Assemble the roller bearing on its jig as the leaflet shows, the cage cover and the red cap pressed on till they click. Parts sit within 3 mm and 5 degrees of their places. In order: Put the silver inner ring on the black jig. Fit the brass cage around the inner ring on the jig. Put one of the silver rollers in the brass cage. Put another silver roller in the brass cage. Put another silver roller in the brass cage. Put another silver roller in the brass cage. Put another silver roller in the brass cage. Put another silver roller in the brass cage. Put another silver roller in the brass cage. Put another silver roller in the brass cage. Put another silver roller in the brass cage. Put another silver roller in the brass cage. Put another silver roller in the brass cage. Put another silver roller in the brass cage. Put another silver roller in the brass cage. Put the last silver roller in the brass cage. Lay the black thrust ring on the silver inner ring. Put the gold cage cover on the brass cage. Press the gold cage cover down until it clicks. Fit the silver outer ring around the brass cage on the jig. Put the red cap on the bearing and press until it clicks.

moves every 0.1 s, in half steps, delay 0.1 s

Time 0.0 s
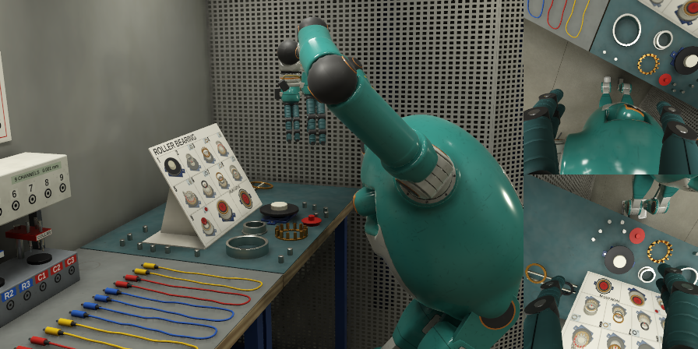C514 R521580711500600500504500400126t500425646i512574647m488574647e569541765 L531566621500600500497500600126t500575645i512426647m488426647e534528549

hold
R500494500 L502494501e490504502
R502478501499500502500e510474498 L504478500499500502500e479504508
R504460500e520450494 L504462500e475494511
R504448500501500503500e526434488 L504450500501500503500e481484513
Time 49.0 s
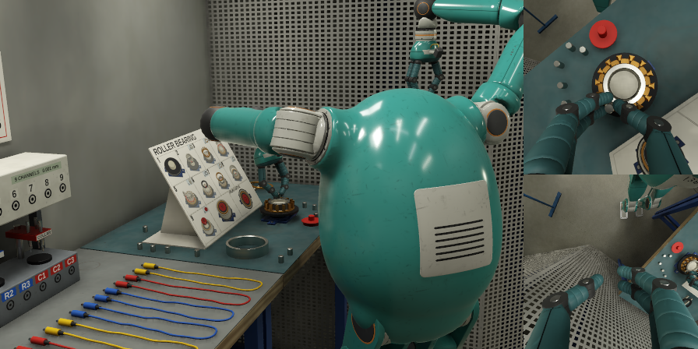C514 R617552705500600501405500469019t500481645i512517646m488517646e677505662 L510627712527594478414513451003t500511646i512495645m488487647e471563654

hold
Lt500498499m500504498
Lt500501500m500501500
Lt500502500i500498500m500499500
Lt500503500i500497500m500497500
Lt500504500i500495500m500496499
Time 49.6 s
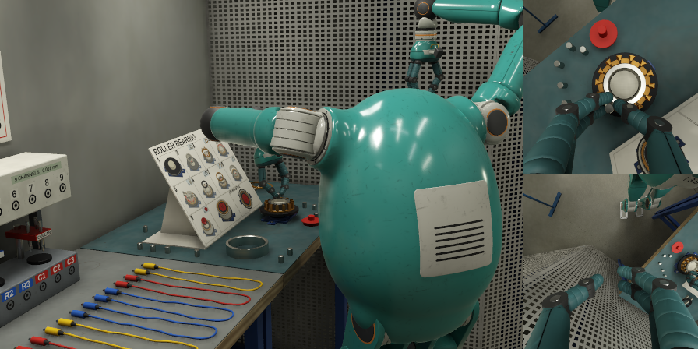C514 R617552705500600501405500469019t500481645i512517646m488517646e677505662 L510627712527594479414513451005t500513646i512494645m488486648e471563654

Lt500507500i500491501m500494500
Lt500507500i500491501m500497500
Lt500506500i500493501m500499500
Lt500505501i500496501
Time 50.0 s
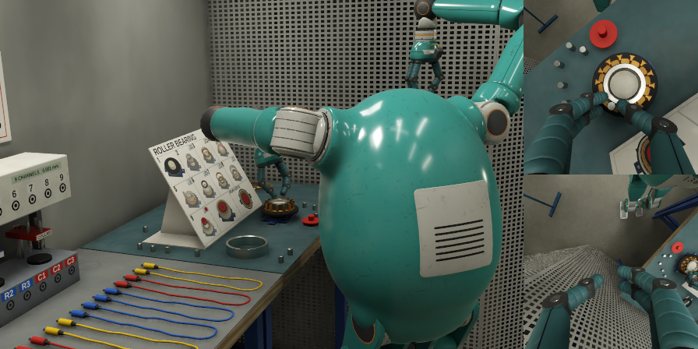C514 R617552705500600501405500469019t500481645i512517646m488517646e677505662 L510627712527594479414513451018t500518645i512486646m488481647e471563654

hold
Lm500501499
Lt500502500i500499500
hold
Lt500501500
hold
L500496500t500502501i500498500m500498500
L500486500
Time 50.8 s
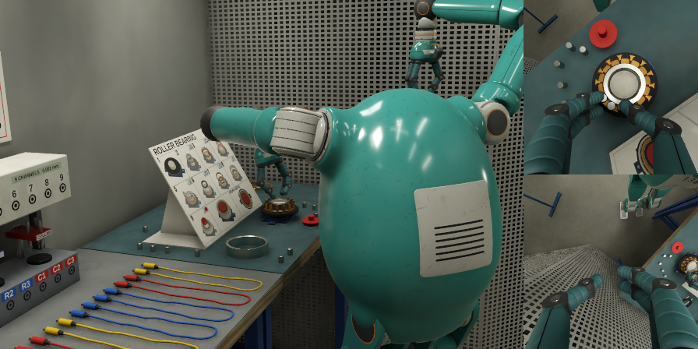C514 R617552705500600501405500469019t500481645i512517646m488517646e677505662 L510626712527594478414513451022t500521645i512482646m488482646e471563654

L493478486500496500500t500499500i500501500m500501500
L480476458501488498500t500495498i500505499m500504499
L465482429501482498500t500498499i500501500m500501500
L455492411501478498500t500495499i500503499m500502500
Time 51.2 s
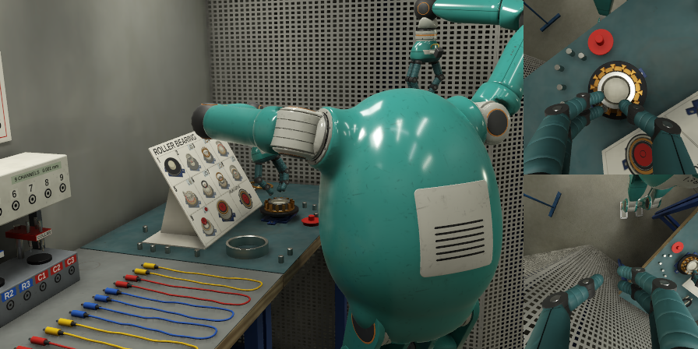C514 R617552705500600501405500469019t500481645i512517646m488517646e677505662 L506622704528594481418514445018t500519644i512484646m488483646e461560646

L452498403502478496500t500501500i500499500m500499500
L452500400502478496500t500498500i500502500m500502500
L452502400501476498500t500502501i500498501m500499501
L453504401501476498500t500501501
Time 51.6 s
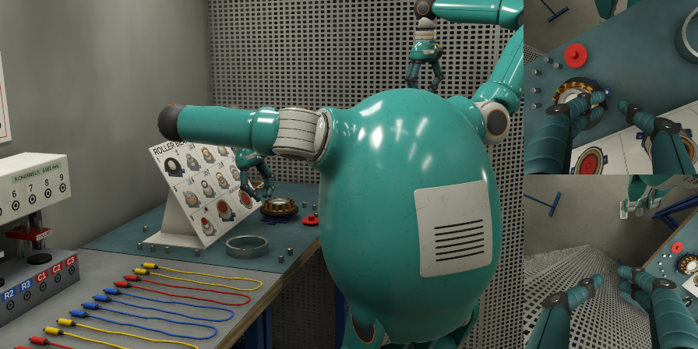C514 R617552705500600501405500469019t500481645i512517646m488517646e677505662 L496622682532594488429516431017t500518645i512484646m488484646e445557622

L453502401500478496500
L452502400500478496500
L452502400499476497500
L452502400499476497500
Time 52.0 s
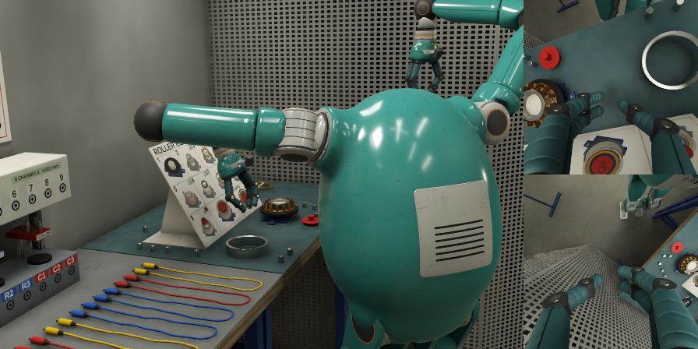C514 R616552705500600501405500469019t500481645i512517646m488517646e677505662 L485622660536593495443518420019t500519645i512483647m488483647e439550595

L452502400499478497500
L452502400501478498500
L451502402502476496500
L448502403500476496500
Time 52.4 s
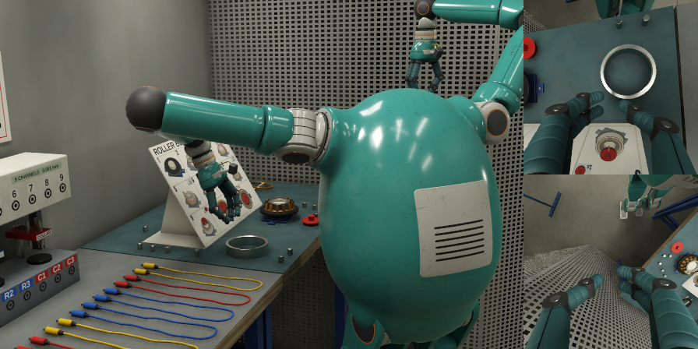C514 R617552705500600501405500469019t500481645i512517646m488517646e677505662 L475623639538592503459520411019t500519645i512483647m488483647e444539569

L436502415499478497500
L418504433499478497500
L406504461500476496500e517490473
L398504492499476497500
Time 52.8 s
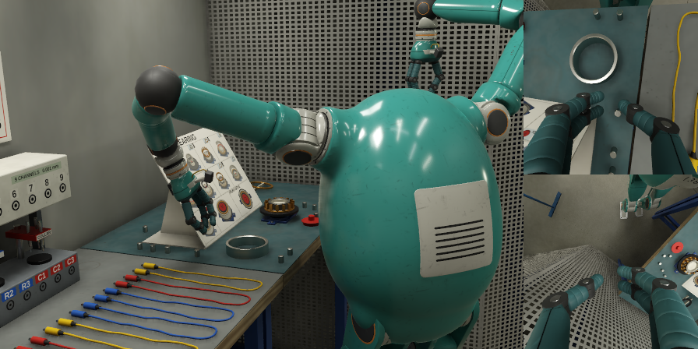C514 R617552705500600501405500469019t500481645i512517646m488517646e677505662 L458623624539591510476521405019t500519645i512483647m488483647e451531556

L394504515501478498500
L396504524499478497500
L396506529499476497500
L396504533501476498500
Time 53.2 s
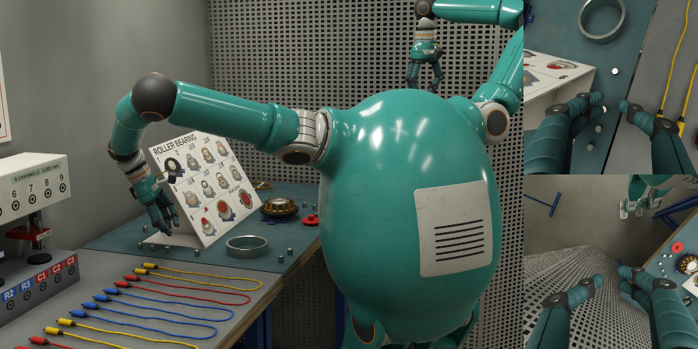C514 R617552705500600501405500469019t500481645i512517646m488517646e677505663 L434624629539590517494521402019t500519645i512483647m488483647e446536563

L396504533501476498500
L396504533499476497500
L405506544499476497500
L420506564501476498500
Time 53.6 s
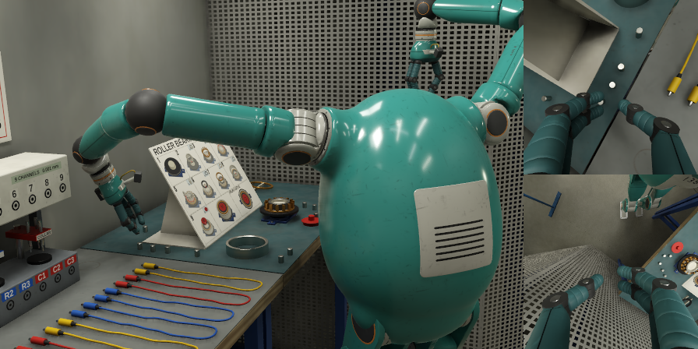C514 R617552705500600501405500469019t500481645i512517646m488517646e677505663 L412625637538589524512521403019t500519645i512483647m488483647e441546575

L448506584501476498500
L483506598499476497500e493528572
L511506604499476497500
L526506605501476498500
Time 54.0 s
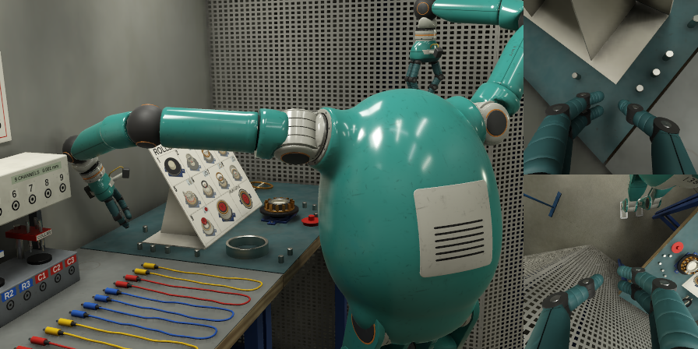C514 R616552705500600501405500469019t500481645i512517646m488517646e677506663 L407626658536588530530520407019t500519645i512483647m488483647e438554591

L531510594501480498500
L528514582501484498500
L520520562500488500500
L514526537500494500500
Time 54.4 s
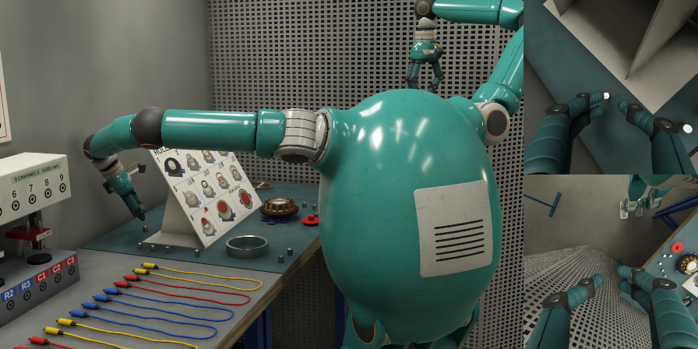C514 R617552705500600501405500469019t500481645i512517646m488517646e677506663 L413630676533588534541519411019t500519645i512483647m488483647e439557600

L507520519
L502510505500498500500
hold
hold
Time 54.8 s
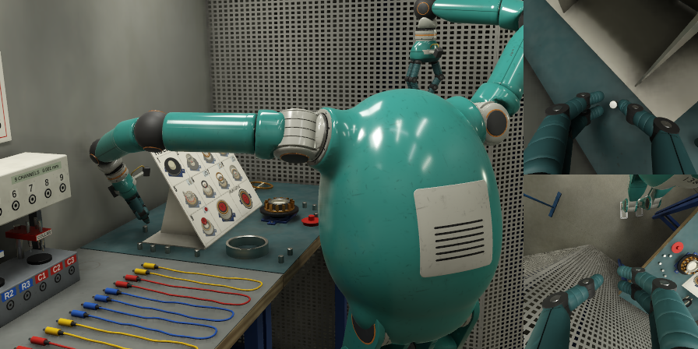C514 R617552705500600501405500469019t500481645i512517646m488517646e677506663 L413632678533588535543519412019t500519645i512483647m488483647e439559602

hold
L504510502
L507522503
L507524503
L502522501
